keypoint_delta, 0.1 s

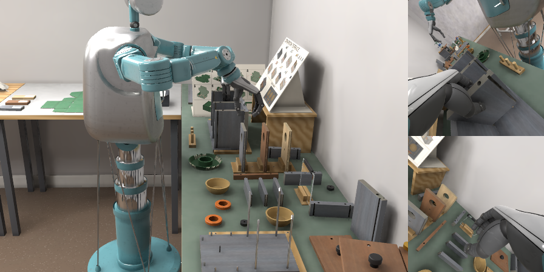R 159 484 1491, 0 100 0, 100 0 5, 35, tips 15 21 125, 22 72 125, 4 72 125. L 115 610 2100, 2 100 1, -2 -1 100, 13, tips 15 -33 124, 21 -61 125, 3 -61 125. Base. Camera 788, 1 36 93, 100 -2 0

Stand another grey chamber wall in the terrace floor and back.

R500500500496500500505500500t500500500i500500500m500500500 L501503500501500488501500512t501482494i499511496m501507497 B500500500
